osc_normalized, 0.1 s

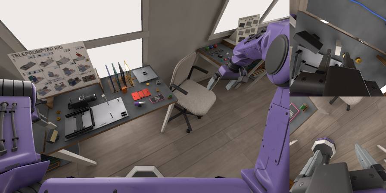R 518 -398 1117, 0 0 -100, 0 -100 0, 94. L 422 646 896, -1 -1 -100, 76 65 -1, 36. Base. Head 0 52. Camera 126 1 1531, 62 0 -78, 0 -100 0

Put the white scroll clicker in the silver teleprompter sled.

[0.000, 0.000, 0.000, 0.000, 0.000, 0.000, -1.00, -0.001, 0.001, -0.002, 0.000, 0.000, 0.000, 0.23, 0.000, 0.000, 0.000, 0.000, 0.000]
